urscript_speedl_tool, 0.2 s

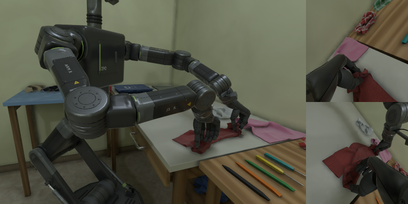R 188 302 584, 0 100 0, 58 0 81, 40, tips 15 20 124, 21 74 125, 4 74 126, -13 75 122, -28 77 109. L 400 310 731, 0 100 0, -100 0 -1, 2, tips 15 -33 125, 22 -50 126, 6 -50 126, -13 -47 122, -28 -88 110. Base. Camera 1139, 1 26 96, 100 -4 0

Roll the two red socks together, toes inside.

speedl(in_tool([0.002, -0.002, 0.021, 0.00, 0.00, 0.00]), a=5) # right
rq_move(150) # right
set_thumb([0.000, 0.000, 0.000]) # right
set_index([0.000, 0.000, 0.000]) # right
set_middle([0.000, 0.000, 0.000]) # right
set_ring([0.000, 0.000, 0.000]) # right
set_little([0.000, 0.000, 0.000]) # right
speedl(in_tool([0.000, 0.000, 0.000, 0.00, 0.00, 0.00]), a=5) # left
rq_move(255) # left
set_thumb([0.000, 0.000, 0.000]) # left
set_index([0.000, 0.000, 0.000]) # left
set_middle([0.000, 0.000, 0.000]) # left
set_ring([0.000, 0.000, 0.000]) # left
set_little([0.000, 0.000, 0.000]) # left
set_base([0.000, 0.000, 0.00])
